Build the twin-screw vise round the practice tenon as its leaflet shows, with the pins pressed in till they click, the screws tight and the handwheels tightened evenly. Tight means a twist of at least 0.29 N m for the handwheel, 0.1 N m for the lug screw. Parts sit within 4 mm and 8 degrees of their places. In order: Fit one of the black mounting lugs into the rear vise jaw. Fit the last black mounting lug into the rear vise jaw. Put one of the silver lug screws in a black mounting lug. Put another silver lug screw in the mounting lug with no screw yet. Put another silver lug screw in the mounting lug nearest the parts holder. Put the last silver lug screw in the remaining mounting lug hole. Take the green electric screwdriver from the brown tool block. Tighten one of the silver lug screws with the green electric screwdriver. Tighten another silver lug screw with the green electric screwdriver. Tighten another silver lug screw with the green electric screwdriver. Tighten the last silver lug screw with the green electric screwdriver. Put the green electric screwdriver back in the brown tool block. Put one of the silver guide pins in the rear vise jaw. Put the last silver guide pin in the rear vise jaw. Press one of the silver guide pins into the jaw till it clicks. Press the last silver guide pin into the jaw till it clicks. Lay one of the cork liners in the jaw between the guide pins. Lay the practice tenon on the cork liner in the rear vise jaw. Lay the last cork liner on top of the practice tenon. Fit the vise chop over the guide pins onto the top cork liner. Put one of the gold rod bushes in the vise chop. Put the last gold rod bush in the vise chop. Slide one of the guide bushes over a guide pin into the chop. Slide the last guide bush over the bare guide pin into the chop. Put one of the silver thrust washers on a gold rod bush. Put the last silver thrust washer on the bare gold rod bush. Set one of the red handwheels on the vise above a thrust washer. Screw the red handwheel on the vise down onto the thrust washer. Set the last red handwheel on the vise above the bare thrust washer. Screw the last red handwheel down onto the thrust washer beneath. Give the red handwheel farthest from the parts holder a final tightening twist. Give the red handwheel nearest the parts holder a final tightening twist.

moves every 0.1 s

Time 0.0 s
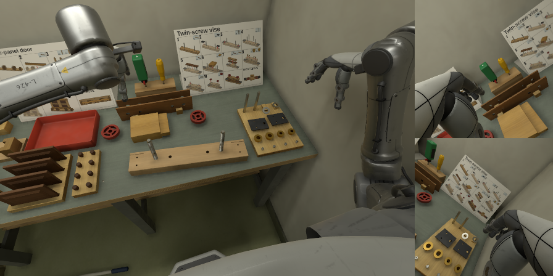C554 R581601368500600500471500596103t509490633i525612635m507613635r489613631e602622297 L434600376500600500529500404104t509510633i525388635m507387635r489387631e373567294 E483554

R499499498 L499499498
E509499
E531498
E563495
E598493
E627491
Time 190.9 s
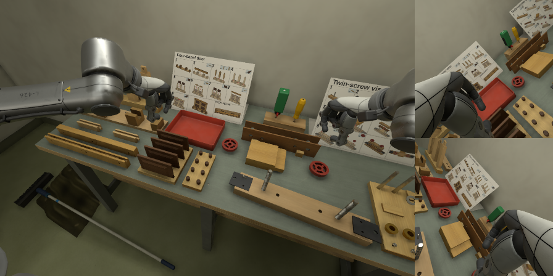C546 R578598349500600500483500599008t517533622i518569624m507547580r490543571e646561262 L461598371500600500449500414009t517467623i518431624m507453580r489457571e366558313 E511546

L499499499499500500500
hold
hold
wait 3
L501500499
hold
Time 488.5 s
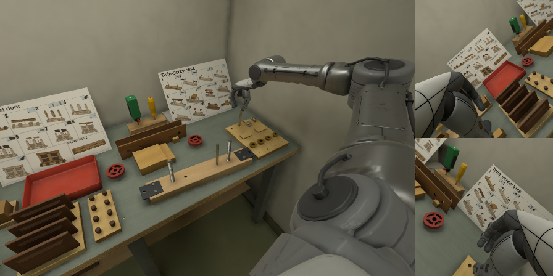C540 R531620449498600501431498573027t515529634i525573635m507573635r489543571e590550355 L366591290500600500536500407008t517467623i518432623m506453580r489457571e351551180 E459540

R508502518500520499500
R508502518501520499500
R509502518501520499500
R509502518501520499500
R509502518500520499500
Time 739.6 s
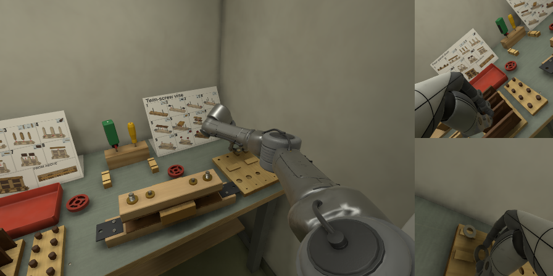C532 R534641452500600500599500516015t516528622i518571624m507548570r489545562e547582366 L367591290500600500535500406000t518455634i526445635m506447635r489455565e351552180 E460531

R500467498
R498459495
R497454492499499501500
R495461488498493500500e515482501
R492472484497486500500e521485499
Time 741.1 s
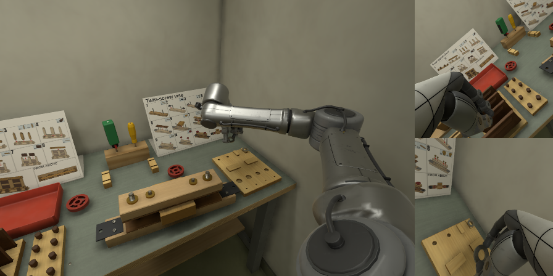C532 R519609426507599491561503579015t516528622i518571624m507548570r489545562e576562362 L367591290500600500535500406000t518455634i526445635m506447635r489455565e351552180 E460531

R486490475496481499500
R486490475496481499500
R487490475496480499500
R487490475496480500500
R487490475496481500500
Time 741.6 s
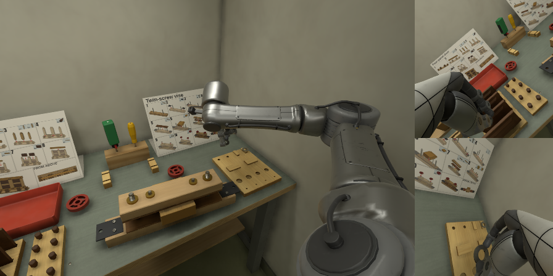C532 R513604413513599489531507595015t516528622i518571624m507548570r489545562e581557359 L366591290500600500535500406000t518455634i526445635m506447635r489455565e351552180 E460531

R486491475496481500500
R486492475497480499500t500506498
R486493475497480499500t500506498
R486494475497481499500t500506499e503493498
R486495476498481498500t500506499e501494500
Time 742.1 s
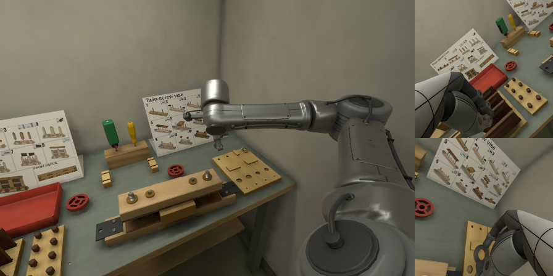C532 R506600401519598489498511599015t516528622i518571624m507548570r489545562e584552358 L366590290500600500535500406000t518455634i526445635m506447635r489455565e351552180 E460531

R486497475498481498500t500506499
R486497475498481498500t500506498i501496498
R487501475498481498500t500506498
R487499476498481498500t500506498
R488499477498482498500t500505499
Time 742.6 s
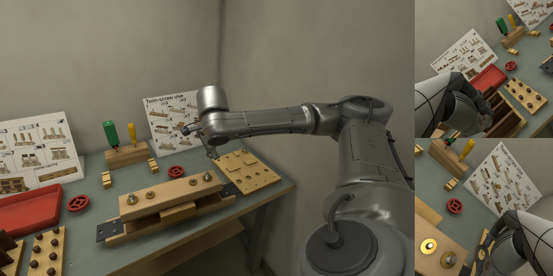C532 R499602389526596495465515592014t516529622i518571623m507548570r489545562e584553357 L366592290500600500535500406000t518455634i526445635m506447635r489455565e351553180 E460531

R490500480499485498500t500505498e497506502
R493508486499490499500t499506498e496510502
R496516492499495499500t500506498e497514503
R499517497499498500500t499506498
R501515499t499506498
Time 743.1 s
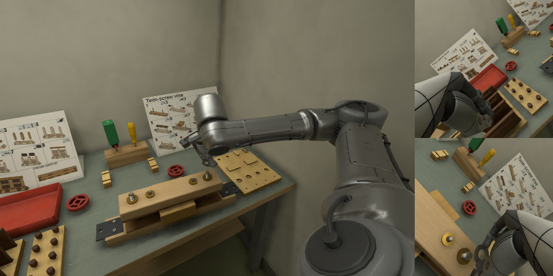C532 R496606385529596497453517587014t516529622i518571623m507548570r489545562e583556358 L366591290500600500535500406000t518455634i526445635m506447635r489455565e351552180 E460531

R501509499t500506498
Rt500506498
Rt500506498i500496499
Rt499505498
Rt500505499
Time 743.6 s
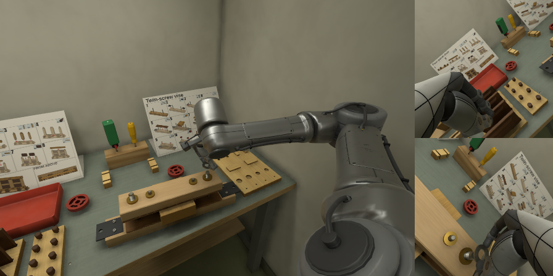C532 R496608385528596497453517587014t516529622i518571623m507548570r489545562e584557358 L366591290500600500535500406000t518455634i526445635m506447635r489455565e351552180 E460531

Rt500505499
Rt500506499
R501499500t500506498
Rt500506498
Rt500505498
Rt500505498
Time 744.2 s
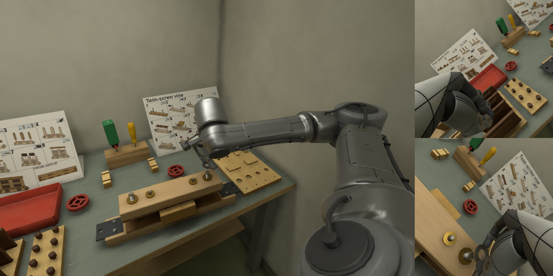C532 R496608385528596497454517587014t516529622i518571623m507548570r489545562e584557358 L366591290500600500535500406000t518455634i526445635m506447635r489455565e351552180 E460531

Rt500505499
R501503499t500506499
R501508498499500499500t500506499
R500512498t500506498
R500512499t500505498
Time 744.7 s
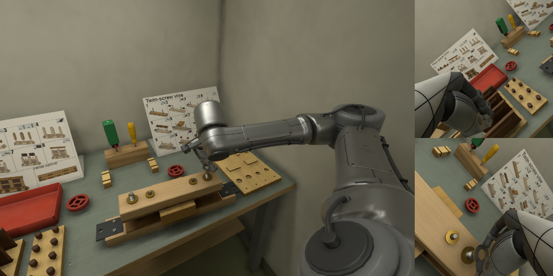C532 R496611385529595496454518587014t516529623i518571623m507548570r489545562e583559358 L366591290500600500535500406000t518455634i526445635m506447635r489455565e351552180 E460531

R501509499t500505498
Rt500505498
Rt500506498
Rt500506498
Rt500506499
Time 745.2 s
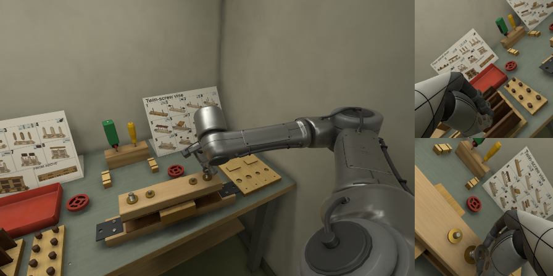C532 R497614384529596496454518587014t516529622i518571623m507548570r489545562e583560358 L366591290500600500535500406000t518455634i526445635m506447635r489455565e351552180 E460531

R500500499t500506499
R500503499t500506498
R500505499t500505498
R500505499t500505498
R500505499500499499500t500506498
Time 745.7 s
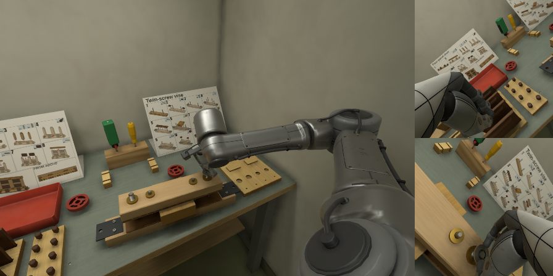C532 R496616384529595496454518587014t516529622i518571623m507548570r489545562e583561358 L366591290500600500535500406000t518455634i526445635m506447635r489455565e351552180 E460531

R501505499t500506498
R501505499500500500500t499506498
R501505499t499506498
R500505499t499506498
Rt499506498
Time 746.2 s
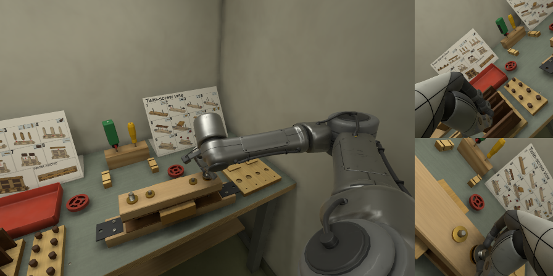C532 R496619384530595496453518587014t516529622i518571623m507548570r489545562e583563358 L366591290500600500535500406000t518455634i526445635m506447635r489455565e351552180 E460531

Rt499506498
Rt499506498
Rt499506498
Rt499504499i500497499
Rt500501500i500499500
Rt500499500i500501500
hold
Rt500499500i500501500
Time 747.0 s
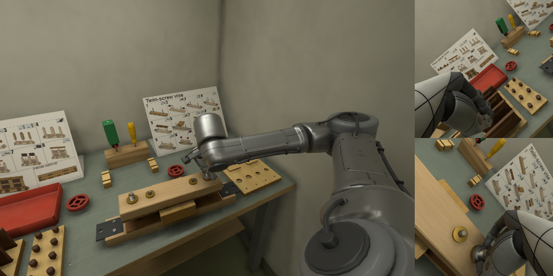C532 R496619384530595496453518587016t516528622i518572623m507548570r489545562e583563358 L366591290500600500535500406000t518455634i526445635m506447635r489455565e351552180 E460531

Rt500498500i500501500
Rt499496500i499505500m500499504r500499504
Rt499495500i499506500m500500506r500499506
Rm500500507r500498507
Rm500500506r500499505
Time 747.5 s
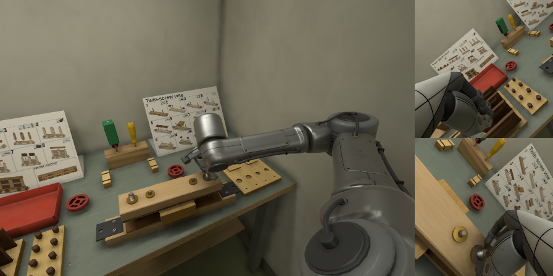C532 R496619384530595496453518587024t515523622i517578623m507548577r489544568e583563358 L366591290500600500535500406000t518455634i526445635m506447635r489455565e351552180 E460531

Rr500499504
Rm500499503r500500502
hold
Rm500500501
hold
R501498499
R501492499
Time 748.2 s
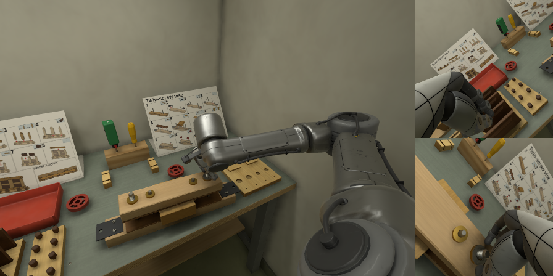C532 R496619384530595496453518587024t515522622i517578623m507547580r489543571e583563358 L366591290500600500535500406000t518455634i526445635m506447635r489455565e351552180 E460531

R500486499
R500481499
R500480499
R501482499
R500486500
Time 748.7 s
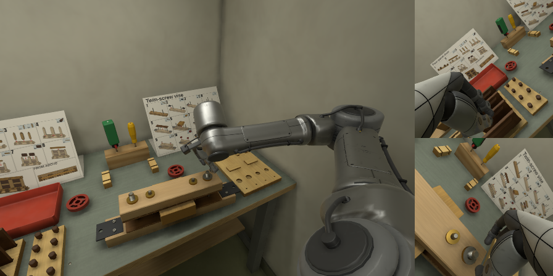C532 R496610384530595496453518587024t515522622i517578623m507547580r489543571e583559358 L366591290500600500535500406000t518455634i526445635m506447635r489455565e351552180 E460531

R500492500
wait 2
Ri500501501
Rt499498504i500505505m500500506
Rt497488510i502516511m499507526
Rt495476511i504526511m498533548
